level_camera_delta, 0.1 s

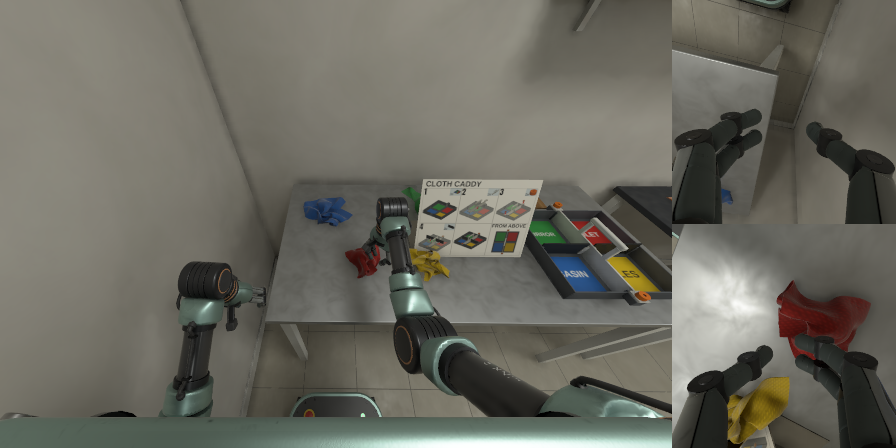R 143 660 422, -3 100 -1, -63 -1 78, 22, tips 0 -20 145, 12 19 147, -12 19 147. L -249 624 252, 0 98 21, -98 3 -17, 44, tips 0 31 145, 12 -30 147, -12 -30 146. Base. Head 0 49. Camera 1552, 0 75 66, 100 0 0

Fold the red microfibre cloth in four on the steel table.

R502506500501479498501t500500501i500500500m500500500 L500500500500500500501t500500500i500500500m500500500 B500500500
